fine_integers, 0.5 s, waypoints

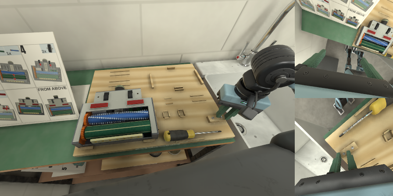R 344 -326 48, 0 1 -100, 51 86 1, 19. L 358 278 311, 0 0 -100, 0 -100 0, 110. Base. Head -12 52. Camera 199 -16 411, 60 -13 -79, -21 -98 0
34396,-32591,4828,-8232,-30291,-112,1874,35751,27818,31086,31415,1,-4,11000,0,0,0,-2099,9066

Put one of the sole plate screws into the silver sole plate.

34566,-32603,4109,-8235,-30313,-132,1874,35742,27838,31067,31414,2,-5,11000,-15,-14,0,-2097,9066
